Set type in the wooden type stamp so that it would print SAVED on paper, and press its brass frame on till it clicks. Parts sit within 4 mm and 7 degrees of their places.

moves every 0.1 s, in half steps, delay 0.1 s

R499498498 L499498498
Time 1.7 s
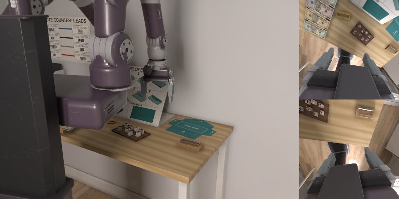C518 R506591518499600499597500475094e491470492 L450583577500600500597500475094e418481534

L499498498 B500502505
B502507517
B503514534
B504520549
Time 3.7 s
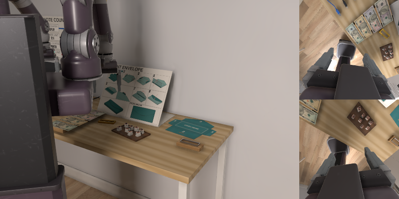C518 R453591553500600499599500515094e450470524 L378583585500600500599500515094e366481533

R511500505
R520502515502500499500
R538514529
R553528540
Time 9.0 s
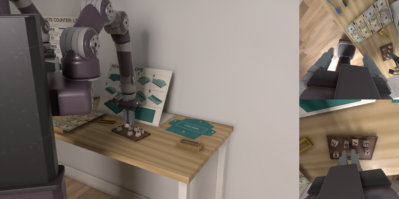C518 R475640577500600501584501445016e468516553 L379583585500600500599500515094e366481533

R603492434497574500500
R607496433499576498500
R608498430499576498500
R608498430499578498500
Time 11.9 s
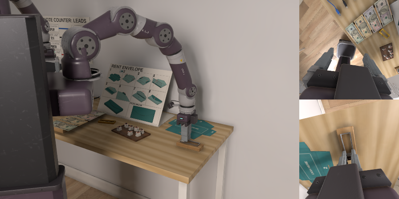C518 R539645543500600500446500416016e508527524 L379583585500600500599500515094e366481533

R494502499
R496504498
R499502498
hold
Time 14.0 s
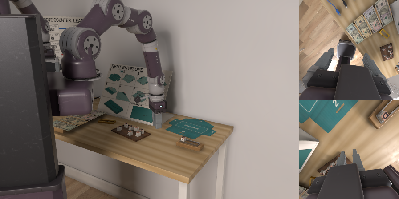C518 R505639565501600500539500408024e488517542 L379583585500600500599500515094e366481533

R431512544500442500500
R460520524501468502500
R485520506501488502500
hold
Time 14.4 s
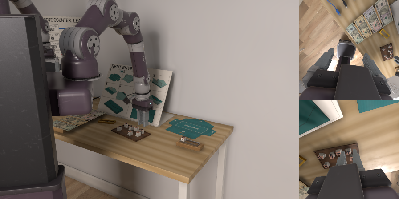C518 R490641574501600499573499432024e478519550 L379583585500600500599500515094e366481533

hold
hold
hold
hold
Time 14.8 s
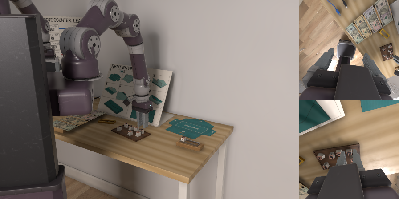C518 R490643574500600500574499433024e478521550 L379583585500600500599500515094e366481533

hold
R498506501
R497514502500498500500
R497522500
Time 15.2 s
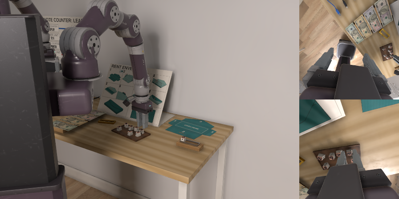C518 R490644575500600500574500433024e478521550 L379583585500600500599500515094e366481533

R499526498
R499520498
R499508498503500500476
hold
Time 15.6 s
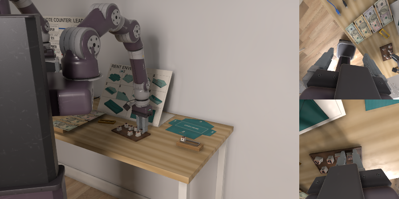C518 R490649575500600499574500433024e478526551 L379583585500600500599500515094e366481533

R499498498
hold
hold
hold
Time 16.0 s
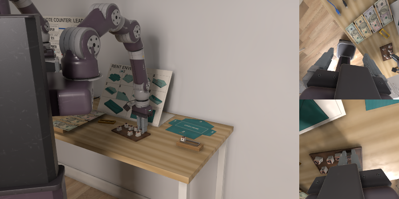C518 R490649575500600500574500433016e478527551 L379583585500600500599500515094e366481533

R499496498
R498482497
R501464494500502500500
R517442486500514500500
R536434472498530501500
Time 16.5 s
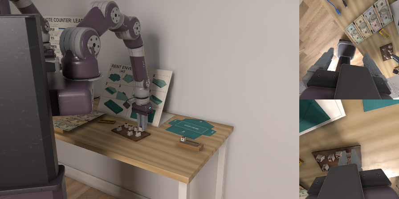C518 R490644574500600501573500432016e478523550 L379583585500600500599500515094e366481533

R569452448498556501500
R596478431498576501500
R611494421499586498500
R614498419499590498500
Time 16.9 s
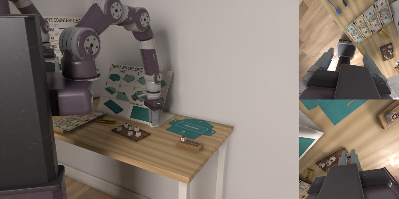C518 R506636564499600501539501408016e487515542 L379583585500600500599500515094e366481533

R612498420499590498500
R612498420499590498500
R606500424499584498500
R594504433499576498500
